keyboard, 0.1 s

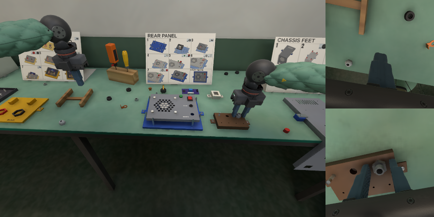R 349 435 453, 0 100 0, 100 0 -5, 34. L -369 319 536, 0 100 0, 100 0 -5, 0. Base. Head 3 41. Camera 468, 0 66 75, 100 0 0

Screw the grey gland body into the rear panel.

R> x34
